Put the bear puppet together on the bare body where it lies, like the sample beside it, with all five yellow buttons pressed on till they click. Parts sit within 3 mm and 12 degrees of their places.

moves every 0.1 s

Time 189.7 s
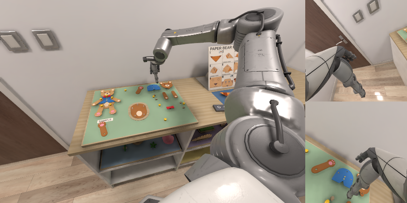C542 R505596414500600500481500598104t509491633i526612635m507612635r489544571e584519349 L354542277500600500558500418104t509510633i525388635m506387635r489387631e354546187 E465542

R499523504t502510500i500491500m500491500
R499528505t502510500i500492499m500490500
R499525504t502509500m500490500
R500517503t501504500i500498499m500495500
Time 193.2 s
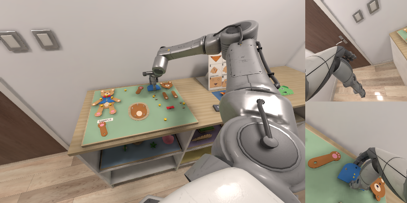C542 R503617416500600500481500598055t513515634i526586635m507587635r489544567e578527354 L354542277500600500558500418104t509510633i525388635m506387635r489387631e355546187 E465542

Rt500507499r500500497
hold
R501498499t500507500r500501497
R501496499
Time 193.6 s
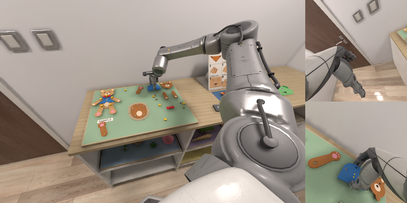C542 R503617416500600500481500598056t513515634i526586635m507587635r489545564e578527354 L354542277500600500558500418104t509510633i525388635m506387635r489387631e355546187 E465542

R501492499
R500488499t500507500r500501498
R500484498
R498482494
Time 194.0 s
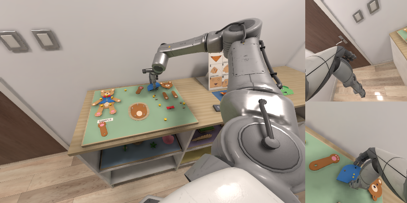C542 R503613416500600500481500598055t513515634i526586635m507587635r489546562e579526353 L354542277500600500558500418104t509510633i525388635m506387635r489387631e355546187 E465542

R496480487t500506499m500495499e499489497
R492480477t499504499i500499500m500492499
R486481467t500505499i500496500m500495500
R481488458t500499501i501500501m500501501r500498510
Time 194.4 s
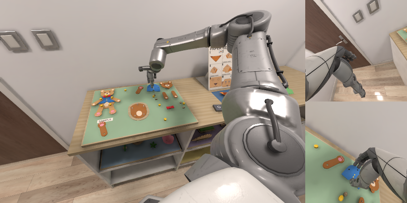C542 R498604405500600501481499598041t514522633i525580635m507580635r489545562e580521352 L354541277500600500558500418104t509510633i525388635m506387635r489387631e354546187 E465542

R485495469t500502501i500497500m500499501
Rt500503501i500495500m500496501
R500500498t501505500m500495500
Rt501505500i500495500m500494500
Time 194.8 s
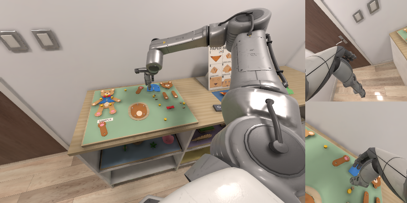C542 R496604400500600500481500598034t514525634i525575635m507577636r489544571e578519352 L354541277500600500558500418104t509510633i525388635m506387635r489387631e355546187 E465542

Rt501505500i500495500m500494500
Rt501504500i500495500m500495500
Rt501505500i500495500m500494500
Rt501504500i500495500m500494500
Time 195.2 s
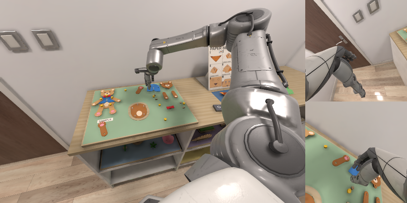C542 R496604400500600500481500598022t515531634i525569635m507569636r489544571e579519352 L354541277500600500558500418104t509510633i525388635m506387635r489387631e355546187 E465542

Rt501504500i500495500m500494500
Rt501505500i500495500m500494500
Rt501505500i500495500m500494500
Rt501505500i500495500m500494500
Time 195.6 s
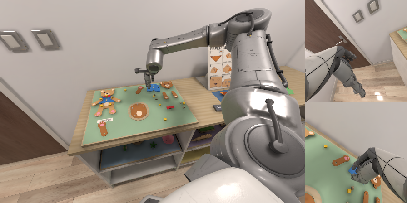C542 R496604400500600500481500598009t516537634i525562636m507561636r489544571e579519352 L354541277500600500558500418104t509510633i525388635m506387635r489387631e355546187 E465542

Rt501505500i500495500m500494500
Rt501505500i500494500m500494500
R501498499t501505500i500495500
R502493499t501505500
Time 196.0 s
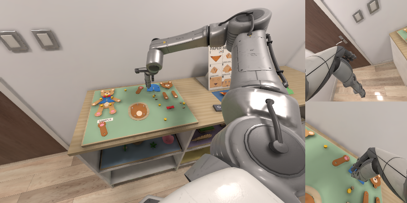C542 R496604400500600500481500598000t517543635i526556636m507555636r489544571e579519352 L354541277500600500558500418104t509510633i525388635m506387635r489387631e355546187 E465542

R504489500t500501499i500498499m500499499
R507489501t500506498i499496498m500497498r500500498
R510491501t501507498i499495499m500496498r500500497
R514492502t500506498i499497499m500497499r500500497
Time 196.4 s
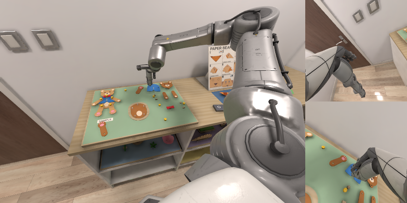C542 R499600400500600500481500598000t518545634i526555636m507553635r489544569e582518350 L354541277500600500558500418104t509510633i525388635m506387635r489387631e355546187 E465542

R518491504t500503499i499497499m500499499r500500497
R525489505i499498499r500500497
R531487506r500501498
R533486506
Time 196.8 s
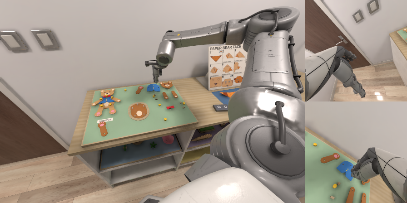C542 R510595403500600500481500598000t517543634i525552635m507553634r489544566e590518346 L354541277500600500558500418104t509510633i525388635m506387635r489387631e355546187 E465542

R529488506
R521491505i501501500
R513494503
Rt501504499
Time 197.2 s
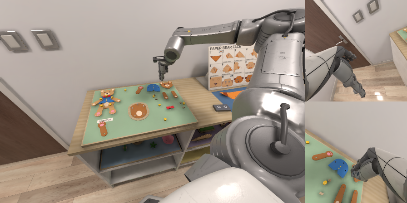C542 R517592405500600500481500598000t517543634i525552635m507553634r489545566e597518341 L354541277500600500558500418104t509510633i525388635m506387635r489387631e354546187 E465542

R502499499
hold
hold
Rt501504498i500502500
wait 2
Ri501502500
Rt501504499i501502500
Ri501502500
R500499499t501503499i501503500
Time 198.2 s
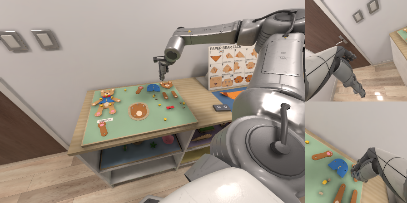C542 R517592405500600500481500598000t517542634i525552635m507553634r489545566e598518341 L354541277500600500558500418104t509510633i525388635m506387635r489387631e354546187 E465542

R496503502502502501500t499494500i503513502m500509502r500500501
R491508505505505501500t496477501i504530504m500525503r500499504
R483517509509509502500t495467500i503538501m500532501r500499505
R477523513511512503500t496473499i500529499m500529499r500499504e467502521
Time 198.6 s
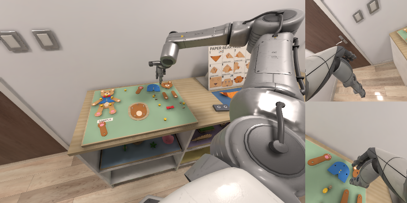C542 R512597408498600509490491599050t513516635i529584639m507582636r489544570e593519344 L354541277500600500558500418104t509510633i525388635m506387635r489387631e354546187 E465542

R475525514511512504500i498519497
R478523512510510503500i498507497
R486520508507506502500t500499500
R493514504503503501500i499499499
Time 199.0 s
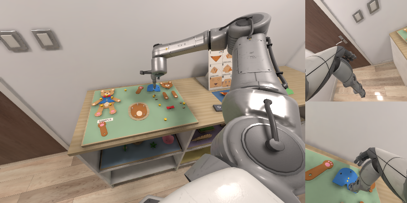C542 R505607413496598520503480598070t512508634i526594635m507593635r489543571e581522352 L354542277500600500558500418104t509510633i525388635m506387635r489387631e355546187 E465542

R499507501t500501500i499499500
R500501500
hold
hold
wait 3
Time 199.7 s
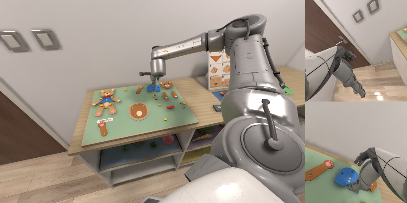C542 R504608414496598520503480598069t512508634i526593635m507593635r489543571e579523353 L354541277500600500558500418104t509510633i525388635m506387635r489387631e355546187 E465542

R501503498501501500500t500502500
R501508498t500506500i500497500m500497500r500500499
R501510498t500502500i500499500m500499500r500500501
R501510499t500503500i500499500m500498500r500500501
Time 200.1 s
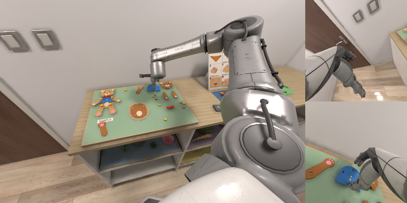C542 R504611414496598521504479598063t512512634i526592635m507592635r489543571e578524353 L354541277500600500558500418104t509510633i525388635m506387635r489387631e355546187 E465542

R500509499t500499500
R500507499
R500504499
hold
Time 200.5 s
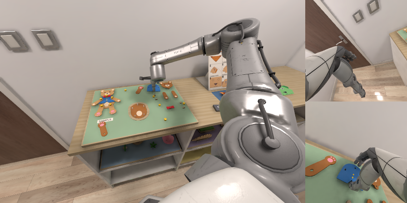C542 R504614413496598521504479598063t512511634i526592635m507591635r489543572e577526354 L354541277500600500558500418104t509510633i525388635m506387635r489387631e355546187 E465542

hold
Rt500502500i500498500m500498500
Rt501505500i500495500m500495500
Ri500495500m500495500
Rt501505500i500495500m500495500
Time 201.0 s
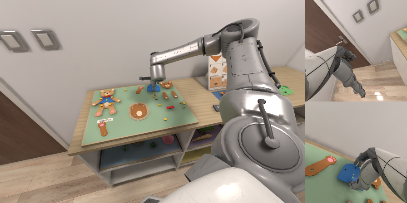C542 R504614413496598521504479598056t513515634i525587635m507587635r489543572e577526354 L354541277500600500558500418104t509510633i525388635m506387635r489387631e355546187 E465542

Ri500495500m499500500
Rt500499500i500499500
Rt500504500i500499500m500497499r500500499
Rt500507500i500497500m500495499r500500497
Rt500507500
